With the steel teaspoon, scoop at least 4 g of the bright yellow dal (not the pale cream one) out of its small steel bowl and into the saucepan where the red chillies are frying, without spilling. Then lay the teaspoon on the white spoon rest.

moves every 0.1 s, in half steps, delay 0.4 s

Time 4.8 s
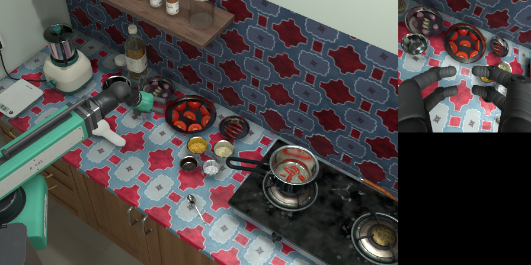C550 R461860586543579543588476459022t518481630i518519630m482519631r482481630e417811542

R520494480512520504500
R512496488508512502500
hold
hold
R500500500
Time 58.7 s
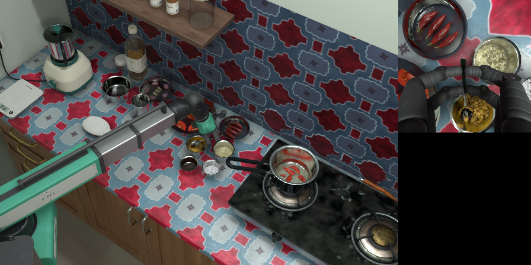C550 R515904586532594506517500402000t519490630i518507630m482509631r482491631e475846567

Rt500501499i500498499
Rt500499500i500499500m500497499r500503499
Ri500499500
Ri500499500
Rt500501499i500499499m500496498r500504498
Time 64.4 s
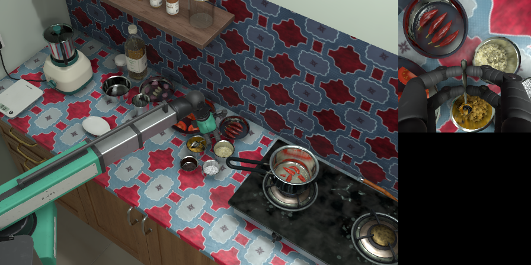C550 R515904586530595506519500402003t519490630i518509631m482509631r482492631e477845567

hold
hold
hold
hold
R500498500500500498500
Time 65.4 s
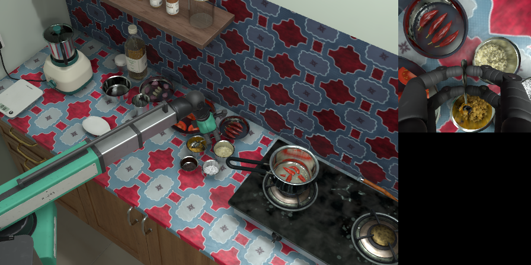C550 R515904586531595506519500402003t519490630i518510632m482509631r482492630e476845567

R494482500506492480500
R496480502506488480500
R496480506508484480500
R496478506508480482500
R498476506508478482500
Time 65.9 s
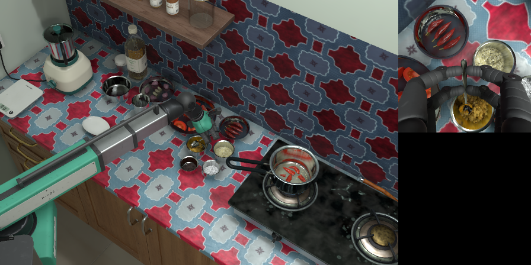C550 R514900586543590510520501402003t519490631i518509631m482509631r482492631e468845565

R498476506508478482500
R498476506508476482500
R498474506508476482500
R498474506510480484500
R500476504508484486500
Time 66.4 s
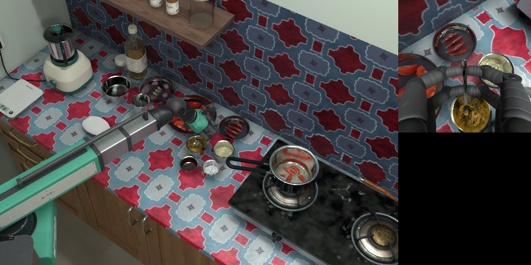C550 R513894588556579524536502407003t519490631i518509631m482509631r482492631e459845558

R502482500506490488500
R500488500504494494500
hold
hold
R500500500500500500500
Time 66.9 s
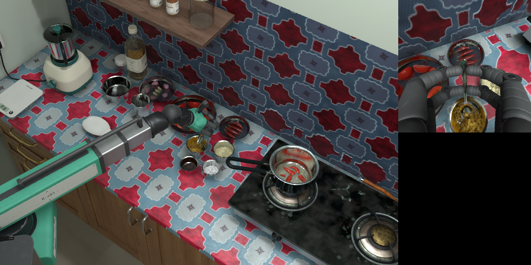C550 R513887590561568541554501416003t519490631i518509631m482509631r482492631e455845550

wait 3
R500508500e500508500
R500516500e500518500
R500518500e500520498
Re500512500
R500502500
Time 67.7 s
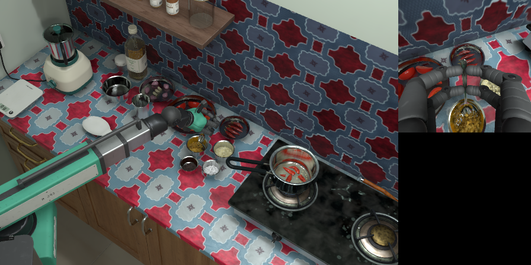C550 R513885590562565544557501418003t519490631i518509631m482509631r482492631e455845548

hold
hold
R506504492498506502500
R514512488496512504500
R516526496490510514500
R516538504486504522500
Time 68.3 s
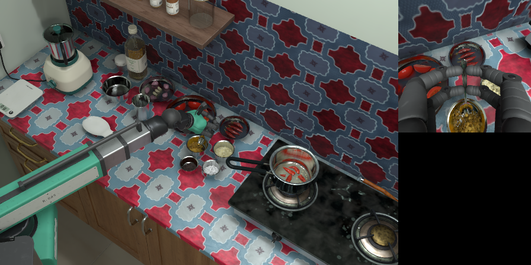C550 R513888590562565544557501418003t519490631i518509631m482509631r482492631e455848548

R514536506486500522500
R508532504486500520500
R500524502488500518500
R496516500492500512500
R492508494496500506500
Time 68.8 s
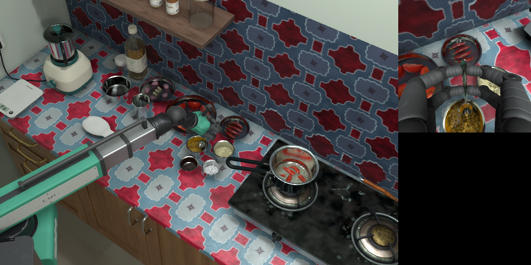C550 R516894589558574535551501414003t519490631i518509631m482509631r482492631e461848552

R488504492
R486502492
R488500492
R494500496
hold
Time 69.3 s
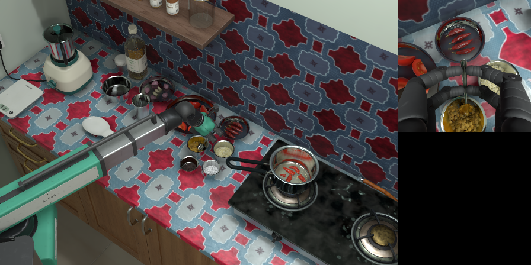C550 R516900589547584528551500414003t519490631i518509632m482509630r482492631e467848557

hold
hold
hold
hold
hold
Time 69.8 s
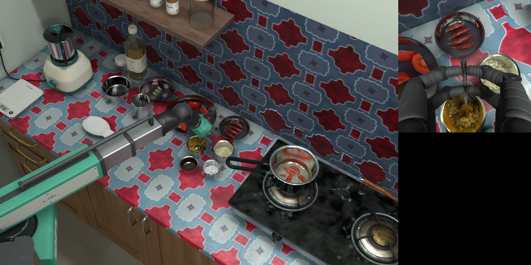C550 R514900587547584528551500414003t519490631i518509632m482509630r482492631e465848555

hold
hold
hold
Rr500504499
hold
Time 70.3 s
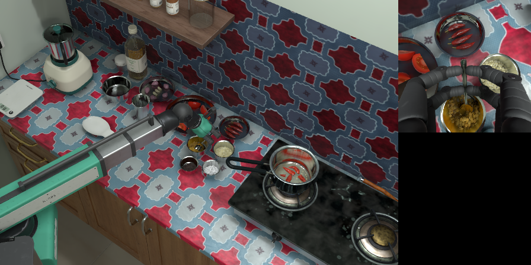C550 R514900587547584528551500414003t519490631i518509632m482509630r482492631e465848555

hold
hold
hold
hold
hold
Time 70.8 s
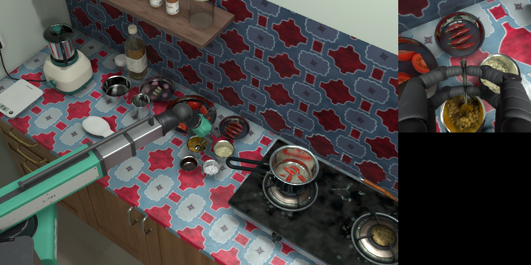C550 R514900587547584528551500414003t519490631i518509632m482509630r482492631e465848555

hold
hold
hold
hold
hold
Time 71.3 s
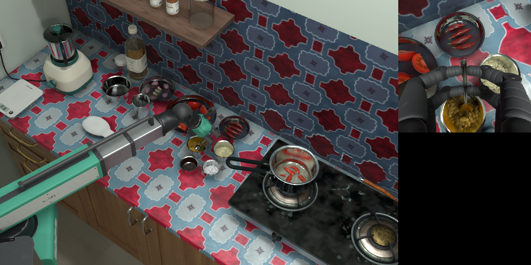C550 R514900587547584528551500414003t519490631i518509632m482509630r482492631e465848555

hold
hold
hold
hold
hold
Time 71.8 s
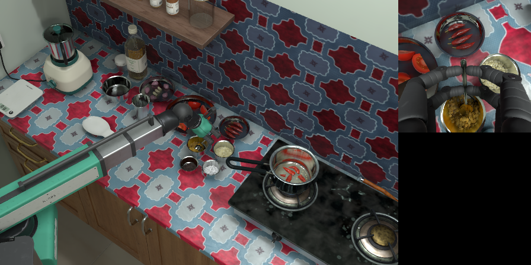C550 R514900587547584528551500414003t519490631i518509632m482509630r482492631e465848555

hold
hold
hold
hold
hold
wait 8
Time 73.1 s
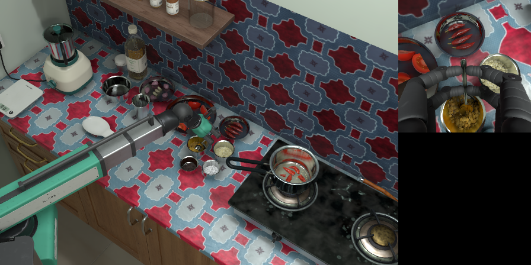C550 R514900587547584528551500414003t519490631i518509632m482509630r482492631e465848555

hold
hold
hold
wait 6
R498498498
R492498496
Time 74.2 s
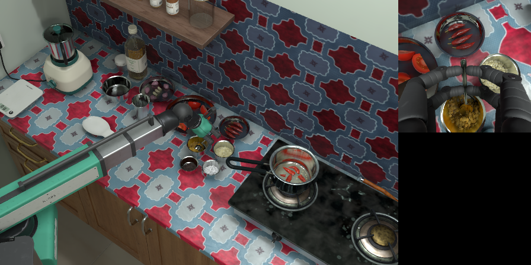C550 R514900587547584528551500414003t519490631i518509632m482509630r482492631e465848555

R488498492502500500500
R488498492
R492498494
R498498500
R506498504
